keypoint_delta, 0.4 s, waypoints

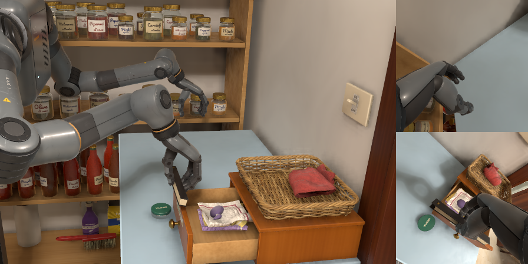R -33 494 937, -20 98 -5, 95 21 22, 12, tips 18 35 122, 25 63 124, 6 63 124, -14 63 121. L -2 504 1508, 0 100 -1, -96 0 -28, 62, tips 17 -7 123, 27 -86 124, 6 -86 125, -16 -86 121. Base. Camera 630, 1 36 93, 100 -4 0

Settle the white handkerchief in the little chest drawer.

R552514474491494496468493492t502510497i499493498m500498499r500499500 L500500500504500502496500499t500500500i500500500m500500500r500500500 B500500500
